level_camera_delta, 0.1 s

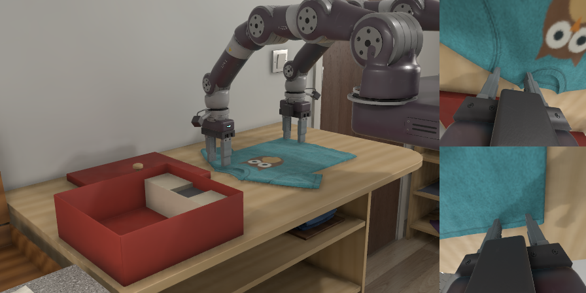R 241 431 1578, 0 100 0, -65 0 76, 53. L -12 435 1359, 1 100 -1, 65 -1 -76, 53. Base. Camera 456, -1 28 96, 100 2 0

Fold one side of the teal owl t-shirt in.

R500508500500500500500 L500508500501500500500 B500500500
